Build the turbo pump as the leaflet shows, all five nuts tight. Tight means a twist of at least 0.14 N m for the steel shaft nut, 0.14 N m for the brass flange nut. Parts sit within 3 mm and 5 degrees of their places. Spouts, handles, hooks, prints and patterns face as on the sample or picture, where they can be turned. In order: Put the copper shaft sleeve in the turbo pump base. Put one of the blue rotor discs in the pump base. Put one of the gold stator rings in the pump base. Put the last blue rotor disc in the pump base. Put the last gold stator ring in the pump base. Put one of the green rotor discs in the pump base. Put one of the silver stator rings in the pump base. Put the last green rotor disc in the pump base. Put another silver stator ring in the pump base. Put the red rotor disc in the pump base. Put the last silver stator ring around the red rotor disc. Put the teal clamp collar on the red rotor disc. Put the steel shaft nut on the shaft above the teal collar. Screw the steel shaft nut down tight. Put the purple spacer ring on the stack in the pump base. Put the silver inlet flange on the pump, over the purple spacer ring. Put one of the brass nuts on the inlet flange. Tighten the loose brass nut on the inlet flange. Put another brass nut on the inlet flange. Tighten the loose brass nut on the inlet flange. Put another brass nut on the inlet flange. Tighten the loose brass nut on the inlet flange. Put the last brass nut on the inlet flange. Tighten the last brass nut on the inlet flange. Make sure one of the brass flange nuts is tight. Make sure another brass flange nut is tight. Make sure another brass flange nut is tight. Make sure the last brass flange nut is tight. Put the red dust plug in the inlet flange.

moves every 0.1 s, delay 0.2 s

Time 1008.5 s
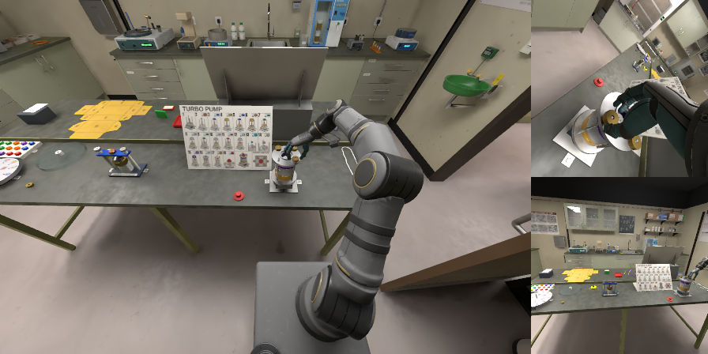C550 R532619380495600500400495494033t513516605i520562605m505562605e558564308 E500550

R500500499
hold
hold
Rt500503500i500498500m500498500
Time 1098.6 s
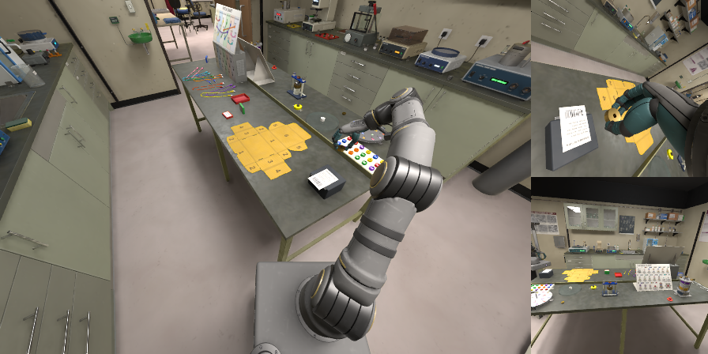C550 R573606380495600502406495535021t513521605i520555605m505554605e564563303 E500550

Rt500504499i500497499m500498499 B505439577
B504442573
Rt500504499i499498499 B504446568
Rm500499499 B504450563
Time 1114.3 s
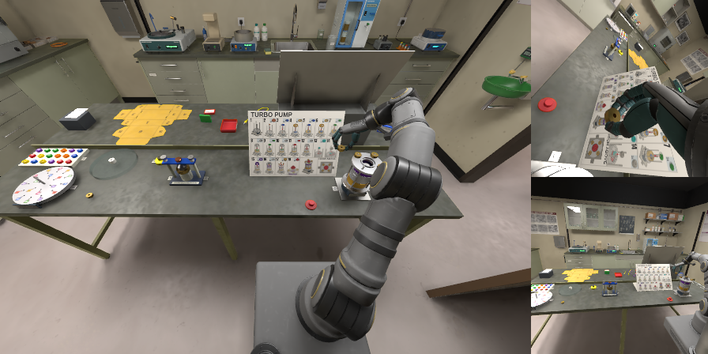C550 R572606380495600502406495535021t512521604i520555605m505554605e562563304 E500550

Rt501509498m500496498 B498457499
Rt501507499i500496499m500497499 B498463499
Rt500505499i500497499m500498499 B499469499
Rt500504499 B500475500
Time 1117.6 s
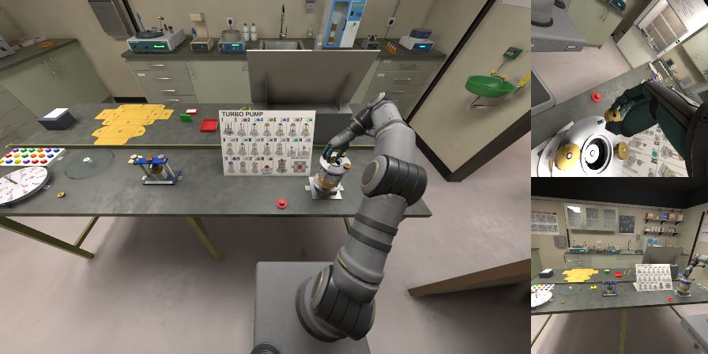C550 R563613371495600499403495477020t512521605i521555605m505553605e564566308 E500550

Rt500504499
R501502500t500503499i500498500m500499500
R501507500t500504499
R501510500t501506499i500497500
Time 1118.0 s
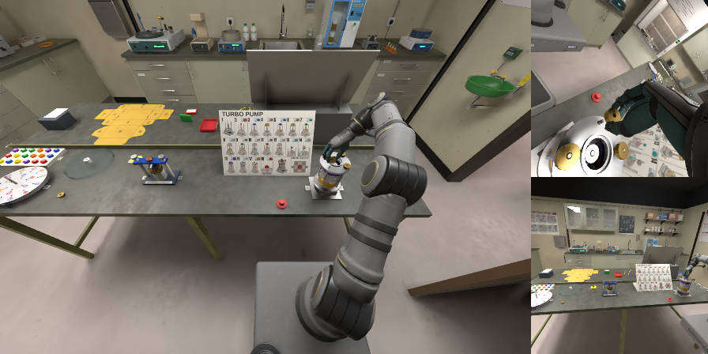C550 R563613371495600499403495477021t512521605i520555605m505553605e564566308 E500550

R501510500
R501508500t501505499m500498499
R500506500i499497499
R500505500t500503499
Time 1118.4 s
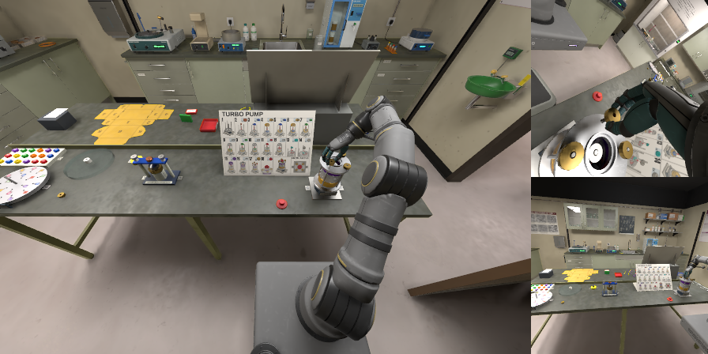C550 R564615371495600499403495477021t512521605i521556606m505554605e564567308 E500550

R500505500m500499500
R500504500t500503500
Rt501506499
Rt501507499i499497499m500498499
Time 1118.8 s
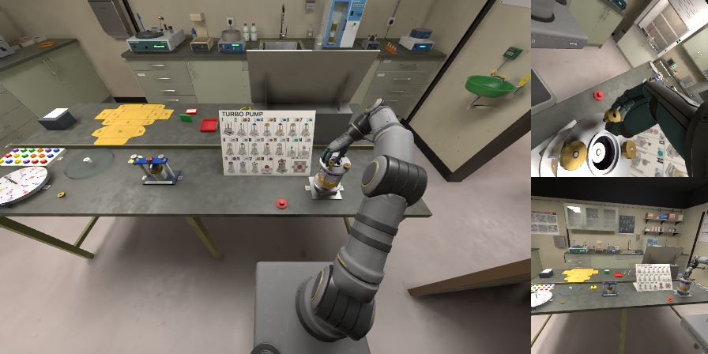C550 R564617371495600499403495477021t512521604i520555605m505554605e564567308 E500550

Rt501505499
hold
hold
R500504500
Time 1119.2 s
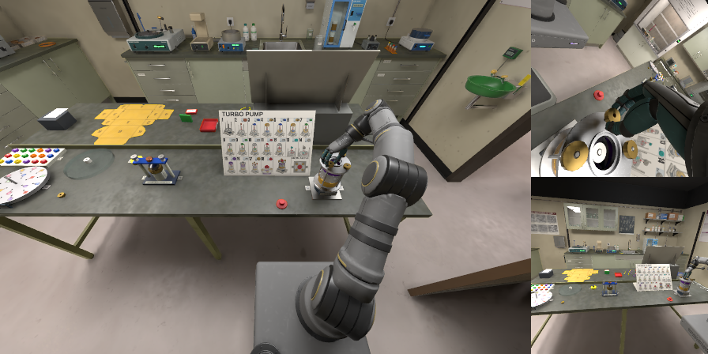C550 R564618371495600499403495477021t512521605i520555605m505554605e565567308 E500550

R500508500
hold
hold
Rt500506499
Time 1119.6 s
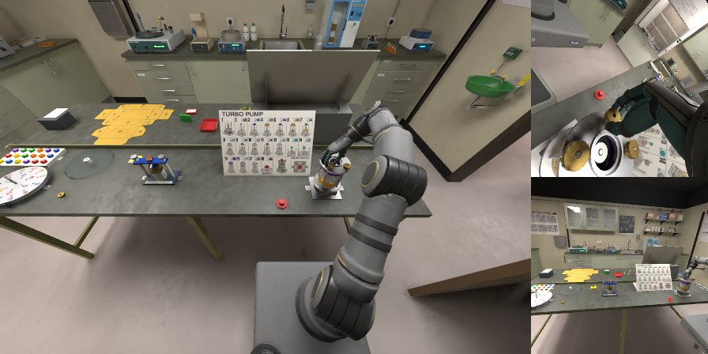C550 R564619371496600499403495477021t512521605i520555605m505553605e565567308 E500550

Rt501509498i500496499m500497499
Rt501511498i500495499
Rm500496499
R500501500500508501500t501510498
R500501500500522500500t501508498m500497499
R501501500500540500500t500506499i499497499m500499499
R501501500500555500500t501505499
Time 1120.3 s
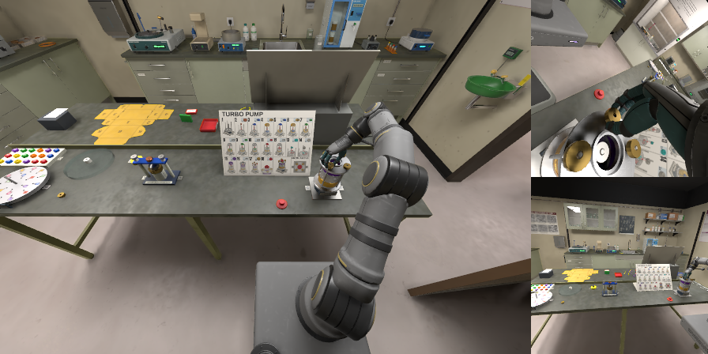C550 R564620371495600499402495480020t512522605i520555605m505553605e565567308 E500550

R501501500500565500500t501504500i499498500m500499500
R501501500500570500500t502505499
R501501500500572500500t502507498i500496499
R501501499500572500500t502506499i500497499
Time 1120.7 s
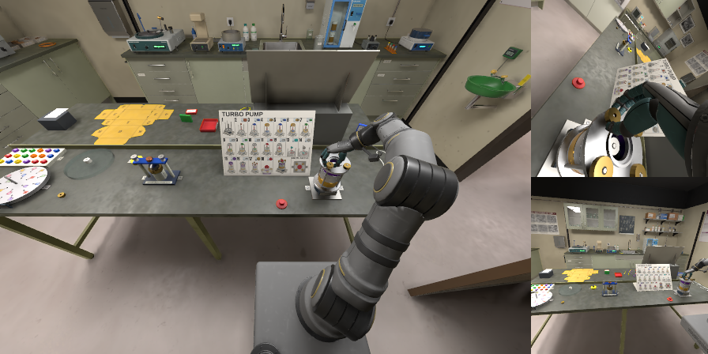C550 R564620372496600502408495540021t511521605i520555605m505553605e561556297 E500550

R501501499501567500500t502504499i500498499
R500501499500559500500
R500501499500551500500t502505499i499497499
R500500500500546500500t503508499i499495499m500496499
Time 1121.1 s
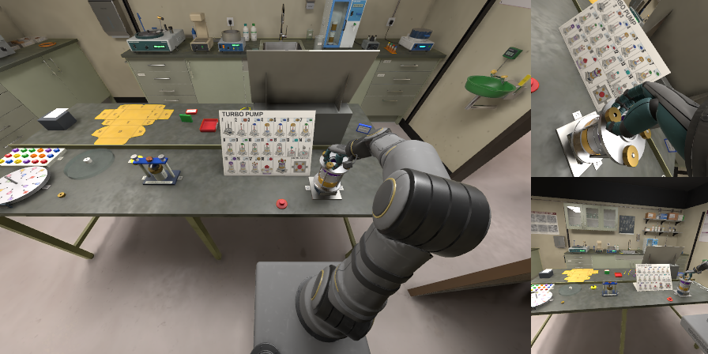C550 R565620371498600504465496594020t511522604i520555605m505554605e550547281 E500550

R499500500501541499500t503511498i499492498m500494498
R499500500501538499500t503511498
R499500501500537500500t502508498i499493498m500495498
R499501501500539500500t502505499i499494499m500496498
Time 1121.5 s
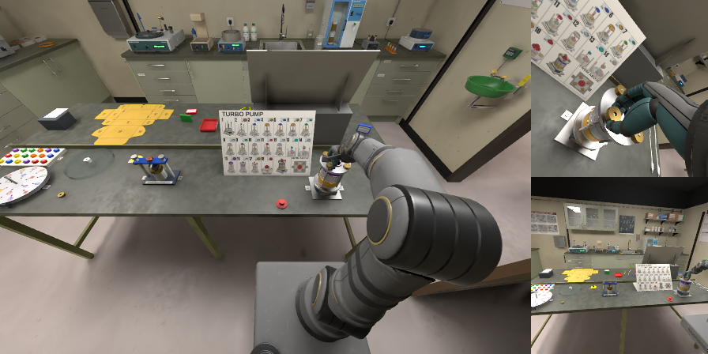C550 R565620371501600504517496598019t512523604i521556605m505554605e545545273 E500550

R499501501500546499500t502503499i499495499m500497498
R499500501500553498500t502502500i499496499m500498499
R500500501500561498500
R500499501500566498500t502505499i499494498m500496499
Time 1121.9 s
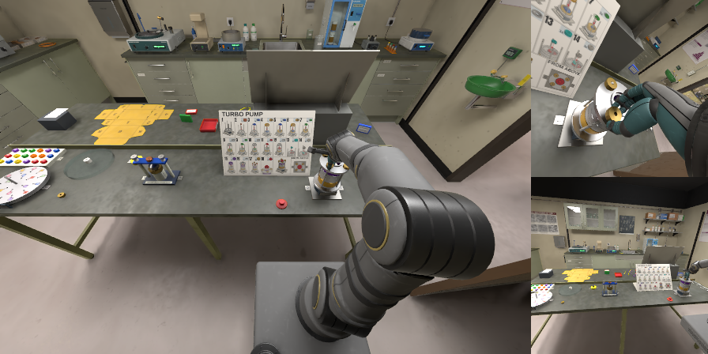C550 R564620371501600503559497580020t512523604i521556606m505554605e543545274 E500550

R500499501500570498500t502507499i499493499
R499499501499572498500i499494499
R499500501499572499500i499495499
R499500501499571499500t503506499i499497499m500498500
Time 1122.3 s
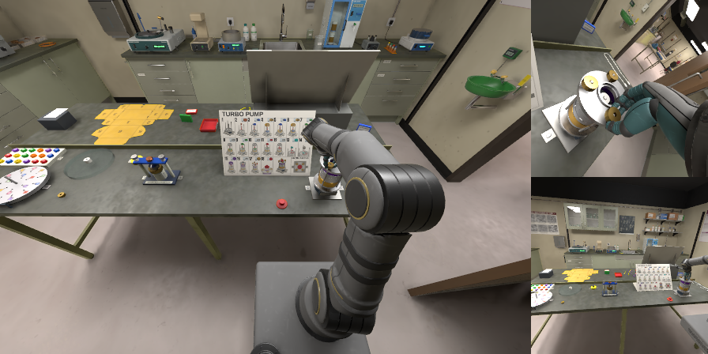C550 R565620371504600501598496519020t512522605i521555605m505553605e543548286 E500550

R499500501499565499500t503504499m500499500
R499500501499556499500i499498499
R500500501499537499500t502503499m500499499
R500500501499520500500t501502500i500498500
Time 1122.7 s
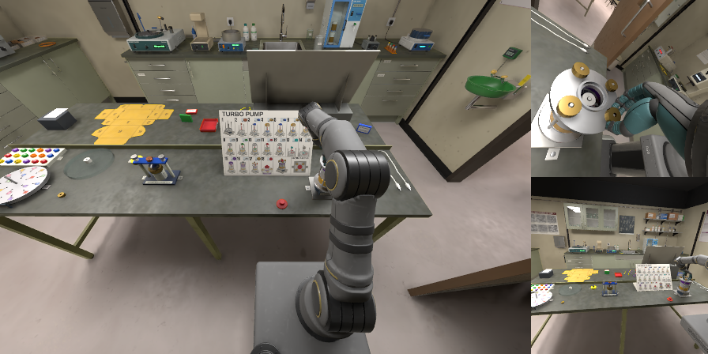C550 R564620370504600498583496444020t512521605i520555605m505553605e542559305 E500550

Rt501503500
Rt502507499i499495499m500497499
Rt502506499i499496499
Rt502504499i499497499m500498499
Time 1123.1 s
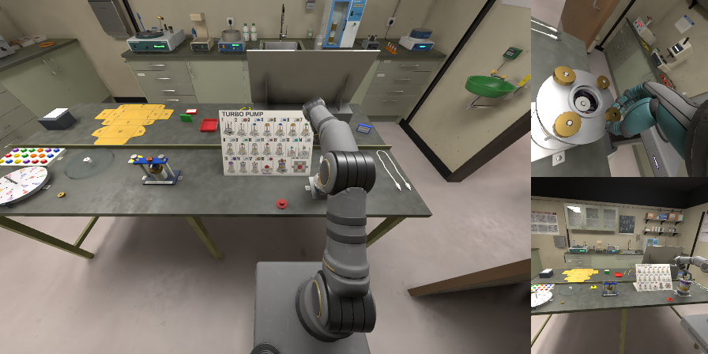C550 R564620371503600497567495426021t512521605i520555606m505554605e543565312 E500550

Rt501502500i500498500m500499500
Rt500501500i500499500m500501500
Rt500499500i500501500
Rt500498500i500502500m500502500
Rt500497500i500502500m500502500
Rt500497500i500503500m500503500
Rt501496500i500506500m500506500
Ri500505500m500506500
hold
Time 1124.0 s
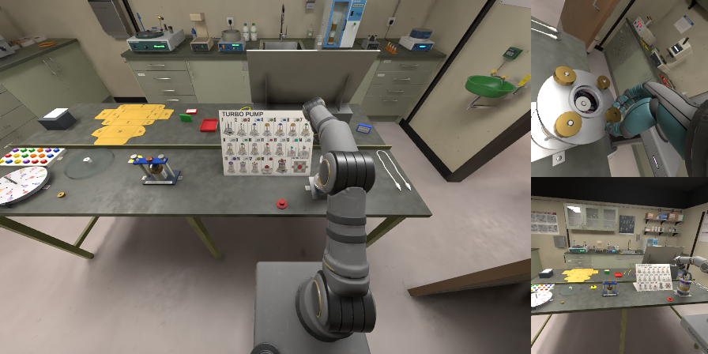C550 R564620371503600496567495426026t512519605i520558606m506557605e543566312 E500550

hold
Ri500500499
hold
R501499500
R501498500500499500500
R501497500500497500500
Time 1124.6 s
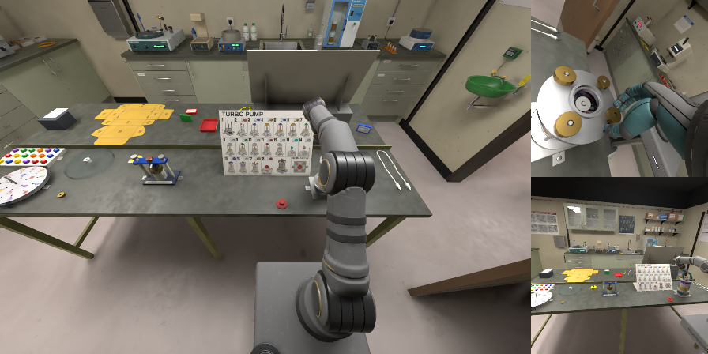C550 R564620371503600496567495426034t513516605i520563605m506562605e543566312 E500550

R500497500500494500500
R500497500500487500500
R500498500500474500500
R501498500500459500500
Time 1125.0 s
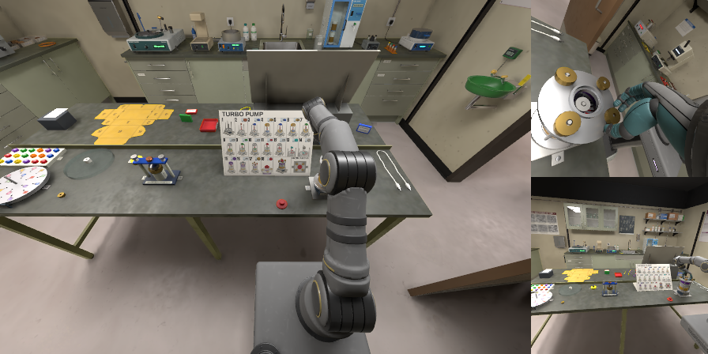C550 R564619371503600496570495428034t513516605i520563605m506562605e543565312 E500550

R500499499500444500500
R500499499500434500500
R500499499500428500500
R500499499500427500500
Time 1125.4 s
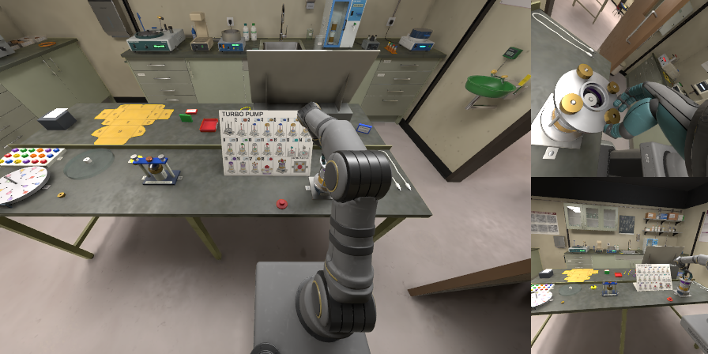C550 R564619371505600498595495468034t513516605i520563605m506563605e542557303 E500550

R500500499500427500500
R500500499500431500500
R500500500501439500500
R501500500501448501500
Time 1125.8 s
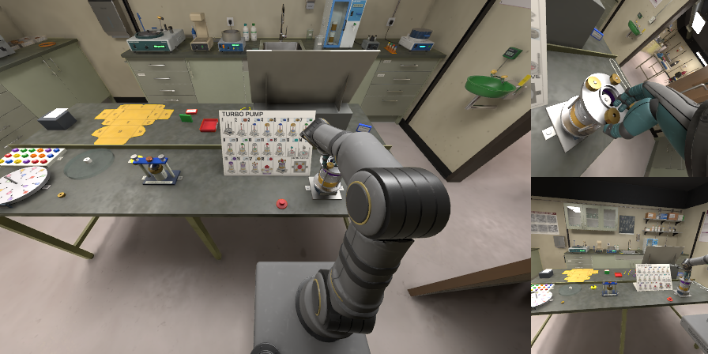C550 R564619371504600502587495548034t513516605i520563605m506563605e542547284 E500550

R501500501500454501500
R501499501500458500500
R502499501501460500500
R502499501501461500500
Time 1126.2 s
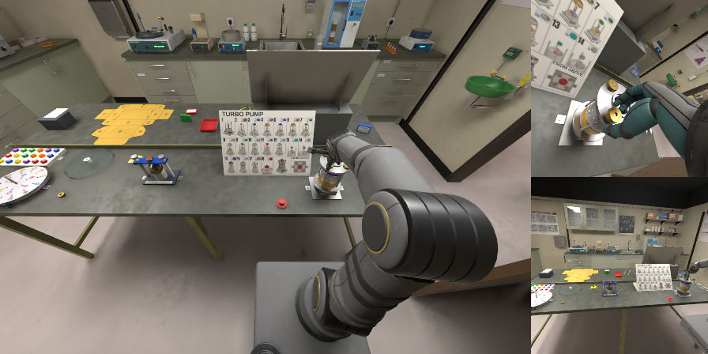C550 R564619370502600503544496590034t513516605i520563605m506563605e543545273 E500550

R502499501501460500500
R501499502501453500500
R500498502501447500500
R500498503501439501500
